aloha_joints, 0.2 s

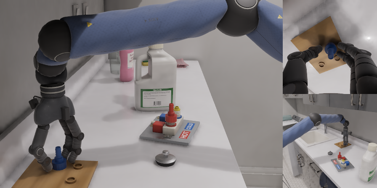R joints 121 -1 -137 54 -71 52 -112, 987 -21 34, 0 1 -100, -29 -96 0, 46, tips 0 -35 177, 15 33 178, -15 34 178. Torso joints 494. Base. Camera 507 693 469, 31 -90 -29, -94 -33 0
[2.112, -0.019, -2.385, 0.934, -1.231, 0.909, -1.961, 0.30, 0.000, -0.035, 0.177, 0.015, 0.033, 0.178, -0.015, 0.034, 0.178, 0.494, 0.000, 0.000, 0.000]

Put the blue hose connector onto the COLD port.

[2.112, -0.018, -2.384, 0.935, -1.231, 0.907, -1.960, 0.27, 0.000, -0.031, 0.177, 0.015, 0.029, 0.178, -0.015, 0.029, 0.178, 0.494, 0.000, 0.000, 0.000]
